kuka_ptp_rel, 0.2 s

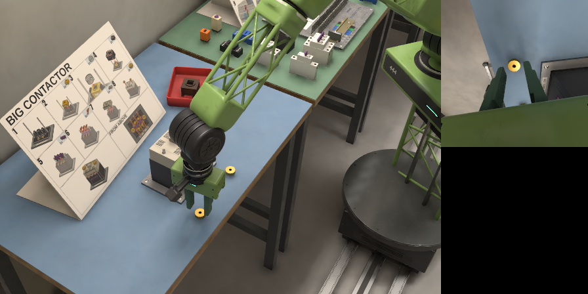R joints -17 50 85 0 45 -28, 934 274 28, 0 0 -100, 71 -70 0, 34. Torso joints 629. Base. Camera 1154 1017 1024, -24 -66 -71, -94 34 1

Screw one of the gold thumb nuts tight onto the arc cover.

PTP_REL {A1 0.00, A2 0.13, A3 0.01, A4 -0.01, A5 -0.14, A6 0.00}
